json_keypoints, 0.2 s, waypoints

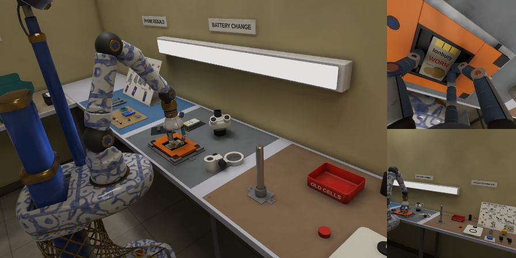R 369 153 31, 2 -5 -100, 35 -94 5, 37, tips 0 -63 147, 7 4 147, -8 4 147. Base. Camera 197 -1054 715, 19 87 -45, 96 -27 -12
{"arm": {"points": [366.5, 158.7, 151.1, 358.8, 179.9, 29.8, 378.7, 126.0, 32.8], "thumb": [0.0, -63.1, 146.6], "index": [7.3, 4.1, 146.6], "middle": [-7.5, 4.3, 146.5]}, "base": [0.0, 0.0, 0.000]}

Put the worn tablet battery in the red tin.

{"arm": {"points": [365.9, 160.2, 149.9, 358.8, 179.8, 28.5, 378.2, 127.6, 31.7], "thumb": [0.0, -59.3, 147.1], "index": [4.8, 3.3, 146.7], "middle": [-5.0, 2.9, 146.5]}}
